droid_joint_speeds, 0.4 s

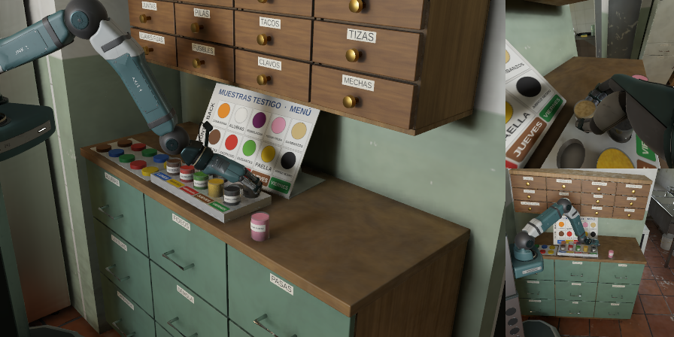R joints -15 56 97 -29 60, 711 214 911, 33 63 -70, 88 -48 -1, 38, tips 15 21 124, 21 74 125, 4 74 125. Torso joints 707. Base. Camera 1117 -1047 1500, -28 88 -38, 95 30 0

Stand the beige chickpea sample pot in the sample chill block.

[0.00, 0.01, -0.01, 0.00, 0.00, 0.47, -0.004, -0.053, 0.008, 0.001, 0.041, 0.005, 0.000, 0.026, 0.002, 0.000, 0.000, 0.000, 0.000]
